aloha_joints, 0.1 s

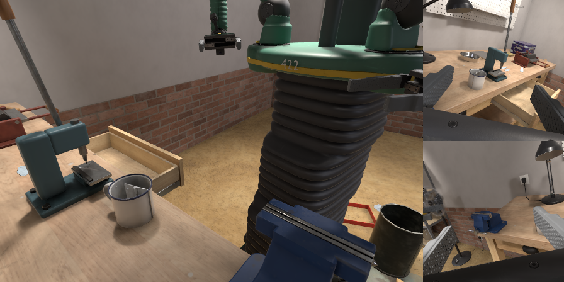R joints 75 37 1 146 54 84 1, 287 -219 1195, 62 78 -7, 78 -62 -5, 110. L joints 82 50 5 142 64 77 -8, 319 258 1140, 77 -63 -7, -63 -78 2, 110. Torso joints 797. Base. Camera 804 422 1253, -54 -72 -44, -80 60 -2
[1.423, 0.877, 0.081, 2.472, 1.116, 1.351, -0.140, 1.00, 1.311, 0.640, 0.015, 2.552, 0.943, 1.464, 0.013, 1.00, 0.797, 0.000, 0.000, 0.000]

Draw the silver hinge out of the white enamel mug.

[1.420, 0.874, 0.084, 2.478, 1.122, 1.347, -0.143, 1.00, 1.310, 0.643, 0.016, 2.544, 0.945, 1.467, 0.019, 1.00, 0.797, 0.002, -0.006, 0.005]
